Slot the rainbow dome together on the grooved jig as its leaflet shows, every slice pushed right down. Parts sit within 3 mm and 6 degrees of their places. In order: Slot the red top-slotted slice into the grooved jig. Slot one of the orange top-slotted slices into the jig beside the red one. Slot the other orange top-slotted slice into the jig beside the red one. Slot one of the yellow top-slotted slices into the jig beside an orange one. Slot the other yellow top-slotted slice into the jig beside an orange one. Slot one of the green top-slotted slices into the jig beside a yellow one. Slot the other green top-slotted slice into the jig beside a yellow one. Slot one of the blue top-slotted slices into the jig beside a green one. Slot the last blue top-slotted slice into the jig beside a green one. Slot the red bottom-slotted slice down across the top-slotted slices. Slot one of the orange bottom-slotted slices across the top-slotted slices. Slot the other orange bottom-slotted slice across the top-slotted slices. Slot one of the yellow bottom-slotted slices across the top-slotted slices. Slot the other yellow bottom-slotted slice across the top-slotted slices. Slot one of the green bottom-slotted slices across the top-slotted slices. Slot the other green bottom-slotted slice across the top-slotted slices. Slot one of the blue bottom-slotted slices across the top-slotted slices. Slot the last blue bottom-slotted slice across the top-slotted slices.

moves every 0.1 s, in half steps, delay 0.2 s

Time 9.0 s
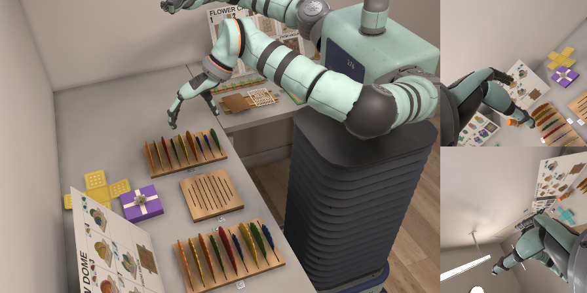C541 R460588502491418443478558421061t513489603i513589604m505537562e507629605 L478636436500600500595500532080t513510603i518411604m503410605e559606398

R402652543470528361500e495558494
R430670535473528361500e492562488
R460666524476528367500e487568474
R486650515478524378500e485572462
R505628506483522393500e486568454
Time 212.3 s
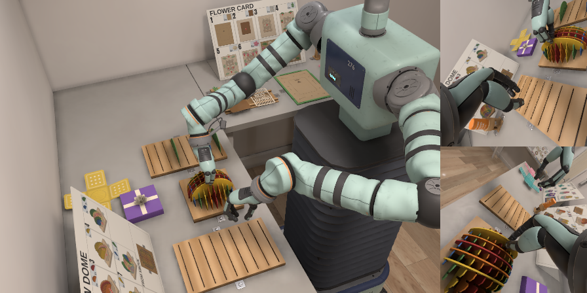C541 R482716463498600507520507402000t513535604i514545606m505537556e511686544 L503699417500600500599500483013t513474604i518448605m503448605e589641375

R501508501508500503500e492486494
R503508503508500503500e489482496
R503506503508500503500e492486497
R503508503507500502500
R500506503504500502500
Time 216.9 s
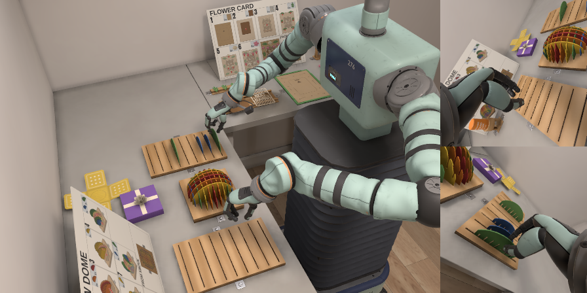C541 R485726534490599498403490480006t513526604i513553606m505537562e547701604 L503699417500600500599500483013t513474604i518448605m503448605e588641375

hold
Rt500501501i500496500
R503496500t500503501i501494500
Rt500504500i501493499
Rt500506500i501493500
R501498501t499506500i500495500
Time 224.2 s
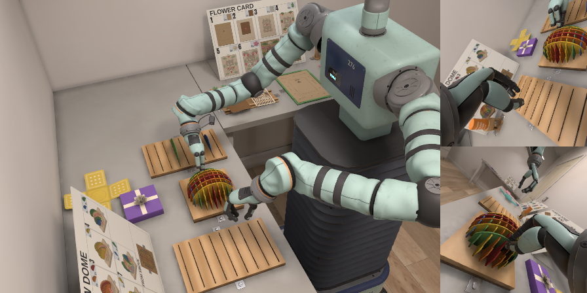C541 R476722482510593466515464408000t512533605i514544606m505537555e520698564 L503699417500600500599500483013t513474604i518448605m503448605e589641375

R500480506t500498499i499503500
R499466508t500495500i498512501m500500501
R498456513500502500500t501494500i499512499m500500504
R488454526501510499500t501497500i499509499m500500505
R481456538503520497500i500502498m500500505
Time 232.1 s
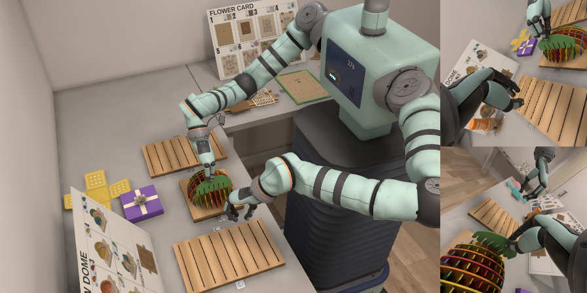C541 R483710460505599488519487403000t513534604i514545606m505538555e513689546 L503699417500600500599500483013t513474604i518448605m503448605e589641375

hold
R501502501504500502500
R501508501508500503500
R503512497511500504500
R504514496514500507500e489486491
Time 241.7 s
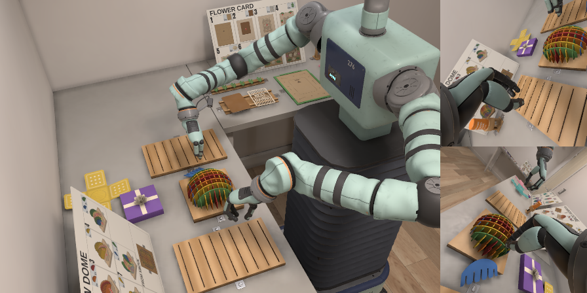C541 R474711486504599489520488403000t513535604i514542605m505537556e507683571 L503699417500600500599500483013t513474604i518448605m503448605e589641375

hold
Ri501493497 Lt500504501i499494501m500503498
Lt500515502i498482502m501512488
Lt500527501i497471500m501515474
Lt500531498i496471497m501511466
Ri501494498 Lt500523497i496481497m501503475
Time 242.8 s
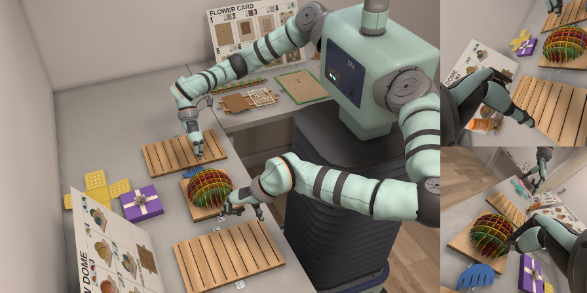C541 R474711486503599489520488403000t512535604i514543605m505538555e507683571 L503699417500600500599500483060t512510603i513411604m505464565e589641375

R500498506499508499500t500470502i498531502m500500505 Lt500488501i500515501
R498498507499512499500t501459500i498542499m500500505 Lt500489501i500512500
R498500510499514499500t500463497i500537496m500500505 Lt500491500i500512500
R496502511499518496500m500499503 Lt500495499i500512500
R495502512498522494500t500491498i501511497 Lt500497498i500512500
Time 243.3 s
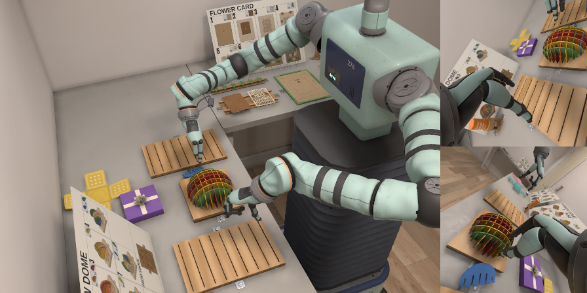C541 R474711487504599488515488402030t512509607i512568608m505537559e508684572 L503699417500600500599500483042t512500606i513427605m505463563e589641375

R495502512498524494500m500500501 Lt500492499i500511500
R495502515498528494500 Lt500490500i500505500
R493502517498530494500 Lt500489500i500504500
R493504517498530491500t500501500i500499500 Lt500489500
R493502514498530491500 Lt500495500
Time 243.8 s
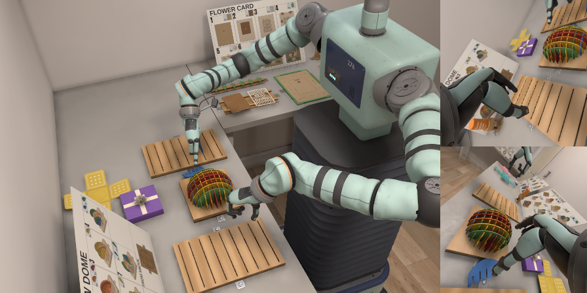C541 R472713490506599485492486401062t513488603i513590604m505537562e511686577 L503699417500600500599500483023t513489604i513443606m505463563e589641375

R492502515498530494500 Lt500497499i500506498m500500499
R493504517498530494500 Lt500499500i500501500m500500499
R493504517496532493500 Lm501500500
R495502515498530494500 Lt500496500i500503500m500500499
R495502515499530493500 Lt500498500i500499500m500500501
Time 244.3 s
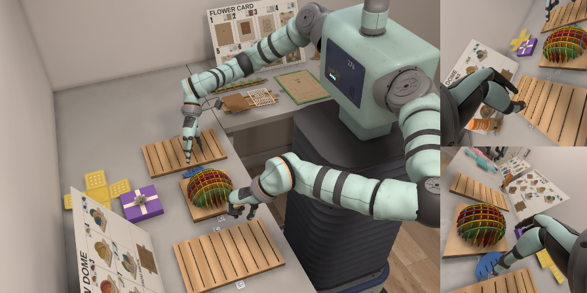C541 R470714494508598481463486408061t512489603i513589604m505537562e514689582 L503699417500600500599500483011t513480604i513448605m505463562e589641375

R495504515499530493500e515516502 Lt500498500i500501500
R495504515498528494500 Lt500498500i500498500m500500501
R495502512498524494500
R495502512499522496500
R496506511499520496500
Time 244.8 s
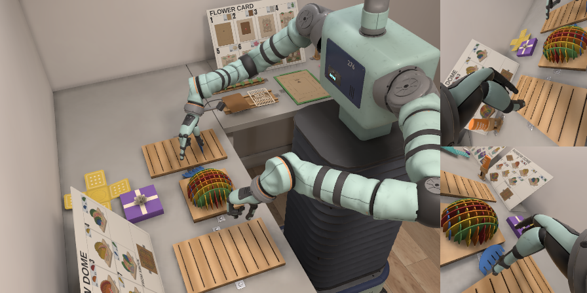C541 R467716498509597477437487423061t512489603i513589604m505537562e519692585 L503699417500600500599500483009t513477604i513447605m505464563e589641375

R497512508499518496500
R500518506499512499500
R501522504500508500500
R501522501
R501522501
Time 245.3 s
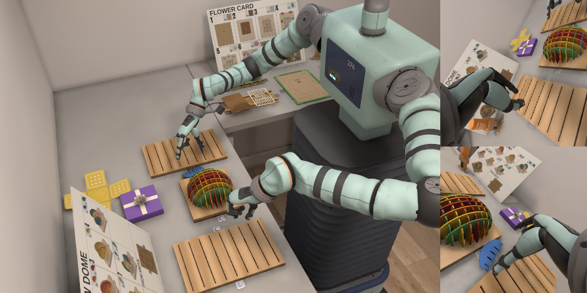C541 R466719500509596474424489436061t512489603i513589604m505537562e522695585 L503699417500600500599500483008t513476604i513447605m505463563e589641375

R501528499
R503534495500500500500
R505534493
R505532493
R505528493
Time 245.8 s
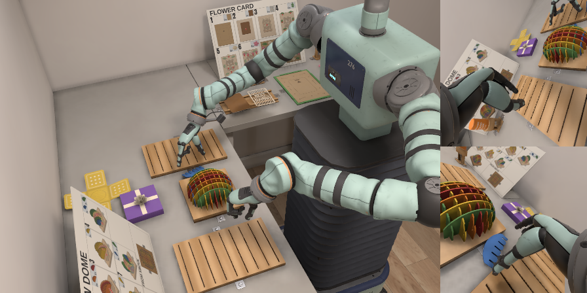C541 R466728499509596474423490437061t512489603i513589604m505537562e524698584 L503699417500600500599500483008t513476604i513447605m505463563e589641375

R504522496
R503514497
R503508497
hold
hold
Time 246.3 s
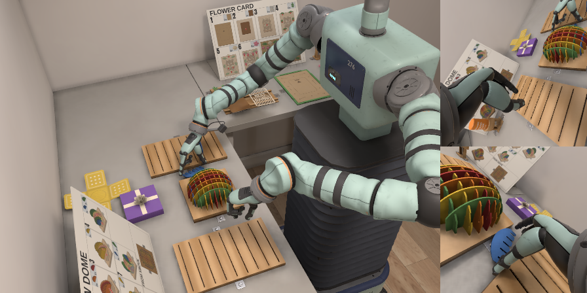C541 R467735497509596474423490437061t512489603i513589604m505537562e526700581 L503699417500600500599500483008t513476604i513447605m505463563e589641375

hold
hold
R501498501
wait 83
R501500501500504500500
R503502500499508499500
R503502500497508500500
R503502500499506501500
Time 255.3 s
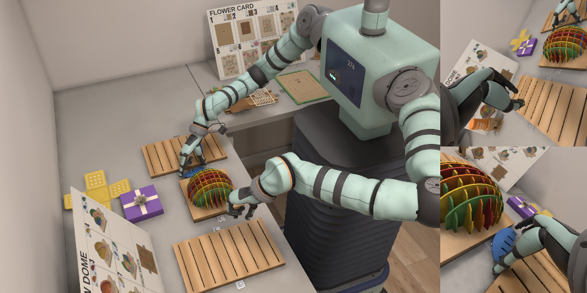C541 R467736497508596474422490438061t512489603i513589604m505537562e527701581 L503699417500600500599500483008t513476604i513447605m505463563e589641375

R503500500500504500500
hold
hold
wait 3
Rt500507502i499489502
hold
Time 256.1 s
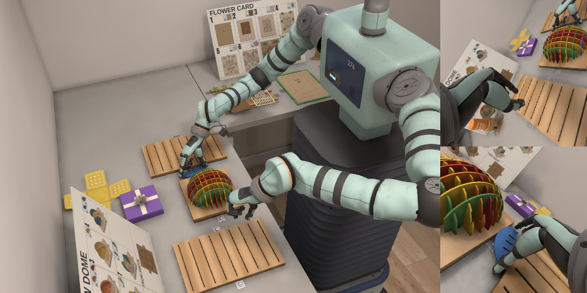C541 R467737497507596473419490442061t512489603i513589604m505537562e529702580 L503699417500600500599500483008t513476604i513447605m505463563e589641375

Ri500491501
Rt500499500i500498500
Rt500504502i500495501m500500499
Rt500506502i500493501m500500497
Rt500507502
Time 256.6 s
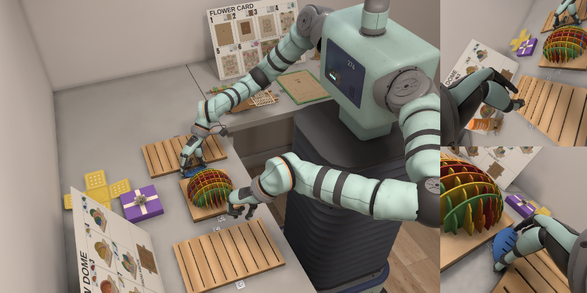C541 R467737497507596473419490442054t513492604i512580605m505537562e529702580 L503699417500600500599500483008t513476604i513447605m505463563e589641375

Rt500507502m500500497
Ri500493501m500500497
hold
Ri501493501m500500497
R501494501
R501488501
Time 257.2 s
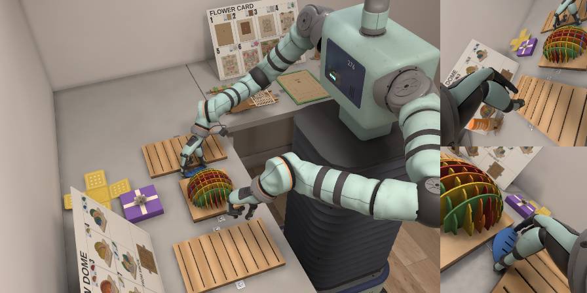C541 R467737497507596473419490442052t512494604i512579605m505537557e529702580 L503699417500600500599500483008t513476604i513447605m505463563e589641375

R503482500
R503476500t500504501i500495500m500501499
R501474501
R501478501t500495498i499503499m500499507
R501486501t500497498i499499499m500499508
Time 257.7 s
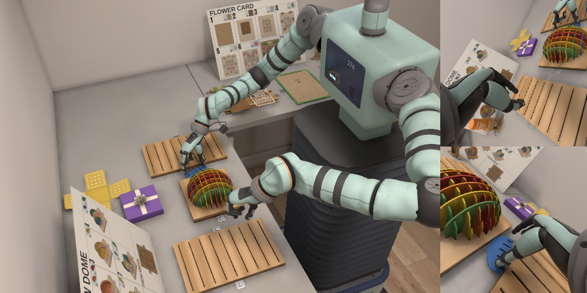C541 R467733497507596473419490442042t513500606i513572606m505537555e528702581 L503699417500600500599500483008t513476604i513447605m505463563e589641375

Rt500499498i500498499
Rt500502499i500495500
Rt500505500i500494500
Rt500506500i500495500
Rt500506500i500495500
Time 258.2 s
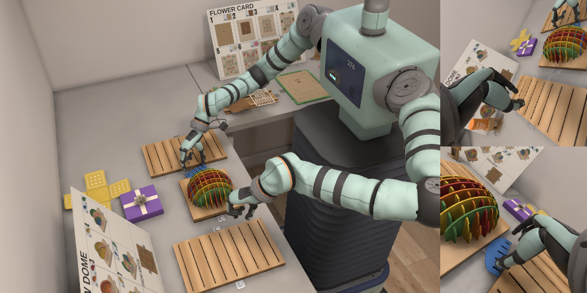C541 R467731497507596473419490442040t513500604i513569605m505537562e527701581 L503699417500600500599500483008t513476604i513447605m505463563e589641375

Rt500505500i500495500
Rt500505500i500495500
Rt500505500i500495500
Rt500505500i500495500
Rt500505500i500495500
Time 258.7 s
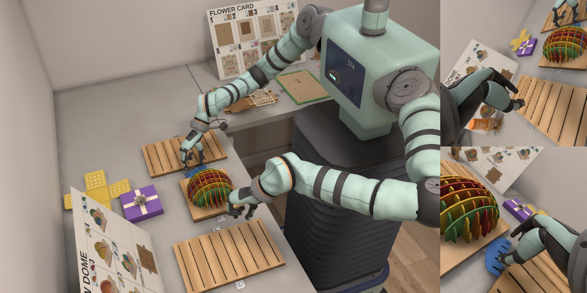C541 R467731497507596473419490442028t513508604i513561605m505537562e527701581 L503699417500600500599500483008t513476604i513447605m505463563e589641375

Rt500505500i500495500
Rt500505500i500495500
Rt500505500i501495500
Rt500505500i501495500
Rt500505500i501495500
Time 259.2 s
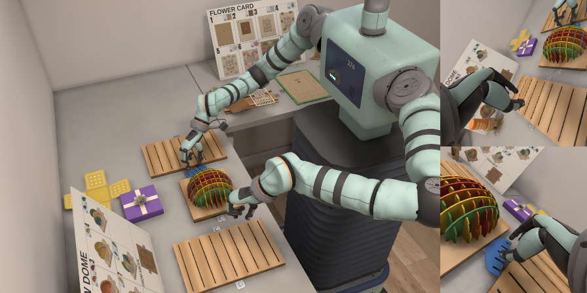C541 R467731497507596473419490442017t513515604i513553605m505537562e527701581 L503699417500600500599500483008t513476604i513447605m505463563e589641375

Rt500505500i500495500
Rt500505500i500495500
Rt499505500i500495500
Rt500505500i501495499
Rt500505500
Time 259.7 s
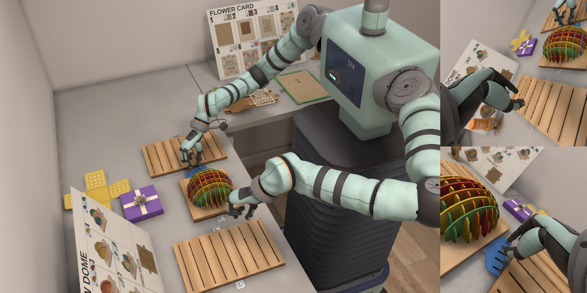C541 R467731497507596473419490442007t513522604i514546606m505537562e527701581 L503699417500600500599500483008t513476604i513447605m505463563e589641375

Rt500505500
Rt500502500i499503501
R503498500504500502500t500498500i498512501
R504498502508500503500t500497500
R506500500514500504500
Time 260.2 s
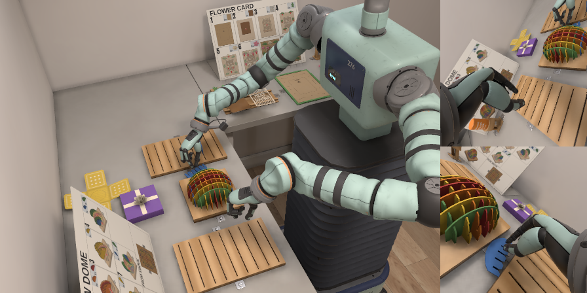C541 R467731497507596473419490442000t513528604i514544605m505537562e527701581 L503699417500600500599500483008t513476604i513447605m505463563e589641375

R508502501520500504500
R508502501521500506500
R510502499521498506500
R508504501521498506500
R507504502517500504500
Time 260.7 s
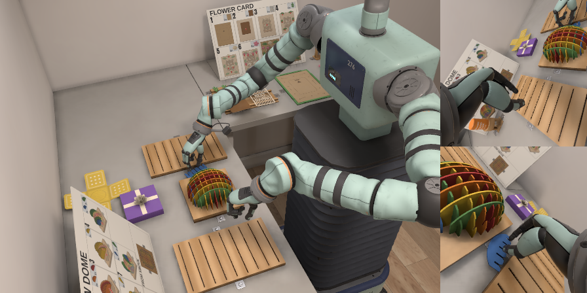C541 R469733497503599489420496441007t513526604i513553606m505537562e526701578 L503699417500600500599500483008t513476604i513447605m505463563e589641375

R506508500510500502500
R503512500506500500500
R501510501
hold
hold
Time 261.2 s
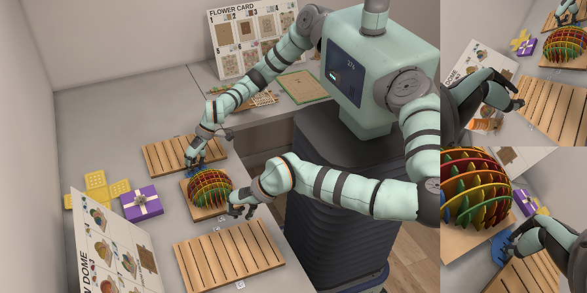C541 R470736497500600500420501440007t513526604i513553606m505537562e525701575 L503699417500600500599500483008t513476604i513447605m505463563e589641375

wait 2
R501500501
R501502501
R501502501
R501502501
R501502501
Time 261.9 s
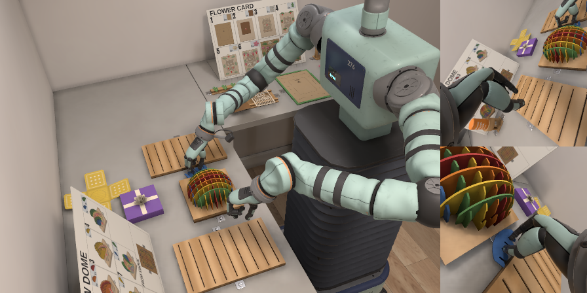C541 R470737497501600500420501440007t513526604i513553606m505537562e525701575 L503699417500600500599500483008t513476604i513447605m505463563e589641375

R503504503
Rt500499500i500501500
R501498501
hold
hold
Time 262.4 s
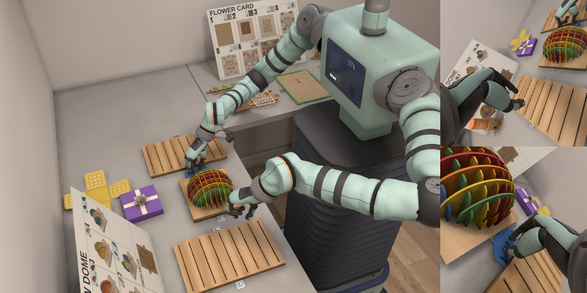C541 R470737497500600500420500440007t513526604i513553605m505537562e525701575 L503699417500600500599500483008t513476604i513447605m505463563e589641375

Ri500501500
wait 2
R503498503i500501500
R510500505500504500500
R514502507500508500500
R517502507499508501500t500499501
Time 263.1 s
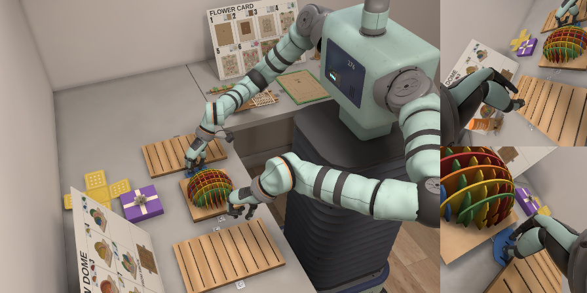C541 R470737497501600500420501440007t513525604i513554605m505537562e525701575 L503699417500600500599500483008t513476604i513447605m505463563e589641375

R517500507500508500500t500499500
R518502508500508500500
R518504508500508500500i500499500
R518504508500506500500i500499500
R518504508500506500500t500503500i500495499m500500499
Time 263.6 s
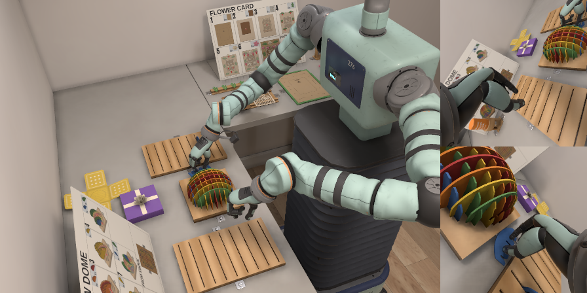C541 R474737499500600500416500446008t513525604i513555605m505537562e529704576 L503699417500600500599500483008t513476604i513447605m505463563e589641375

R518504508501506499500t501506499i501492498m500500497
R518504508501506499500
R518504508500506500500m500500497
R518502508500504500500m500500497
R519502510
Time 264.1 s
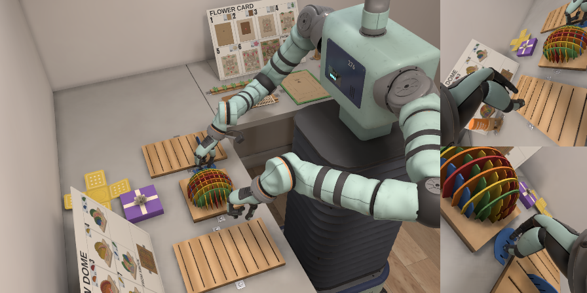C541 R478738501500600500413500452003t513529604i513553605m506537560e533706577 L503699417500600500599500483008t513476604i513447605m505463563e589641375

R519502510499502499500t500501500i501496499m500500497
R518502508t500496501i500502501m500500501
R518500505500502500500t499494501m500498504
R517502507t499493501
R517502507m500499503
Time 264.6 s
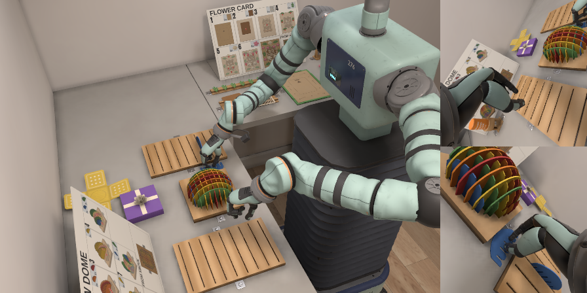C541 R482738503500600500411500454001t513530603i513551605m506537557e537708579 L503699417500600500599500483008t513476604i513447605m505463563e589641375

R518502508m500501501
R518502508t500498501
R519502507i499501500m500501501
R518502505t500497501i499501500
R517502507t500496501
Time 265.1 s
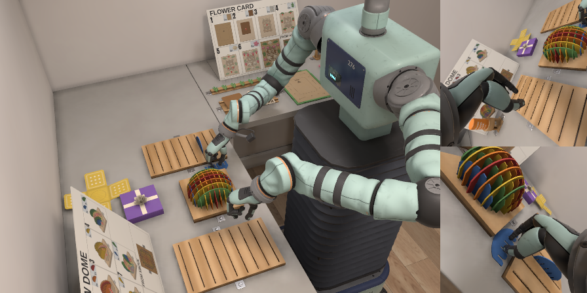C541 R487738504500600500411500455006t513526604i513553605m506536561e541709580 L503699417500600500599500483008t513476604i513447605m505463563e589641375

R518504508t500495501
R518504508
R517502507t500494501
hold
Rt500493502
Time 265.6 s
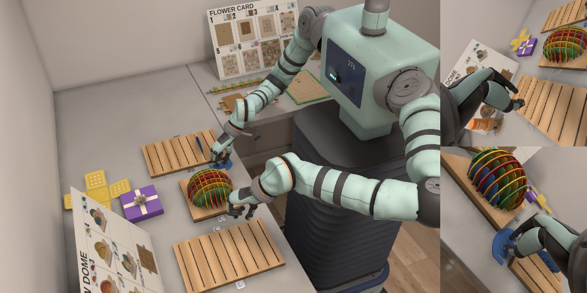C541 R491738505500600500411500454005t513527604i513554605m506536562e544710582 L503699417500600500599500483008t513476604i513447605m505463563e589641375

hold
hold
R503504503
R510504505t501493501
R517504507
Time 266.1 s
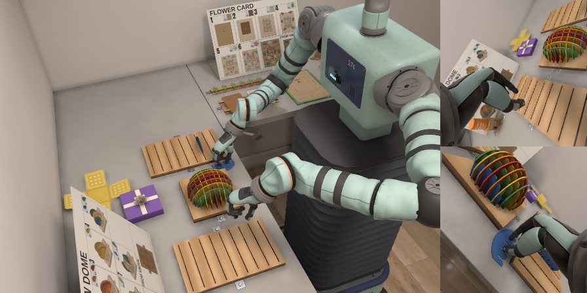C541 R492738506500600500411500454006t512526605i513553605m506536562e545710582 L503699417500600500599500483008t513476604i513447605m505463563e588641375

R519502507
R519502507t501492501
R519502507
R518502505500496500500
R517502504500490500500t500492501
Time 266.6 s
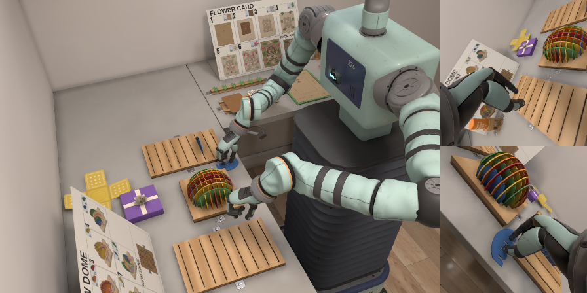C541 R496738507500600500411500455006t513526604i513553605m506536562e548711583 L503699417500600500599500483008t513476604i513447605m505463563e589641375

R518504503500484500500i499503501
R517504501500478500500
R514502501501474499500
R511502501501472499500
R510504499500472500500i499504500
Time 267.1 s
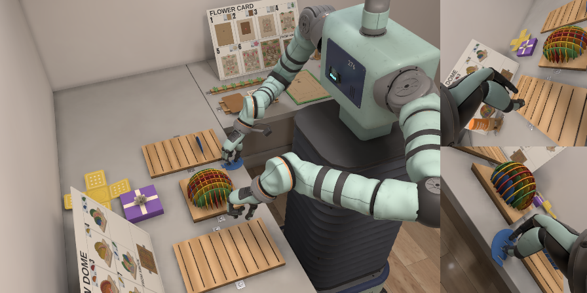C541 R500738507500600500418500442006t513525604i513552605m506536562e548709588 L503699417500600500599500483008t513476604i513447605m505463563e588641375

R510504499500472500500t500493501i499505500
R508502501500472500500
R507502502499472499500i499505501
R506504500499472499500
R503504500500472500500i499506501
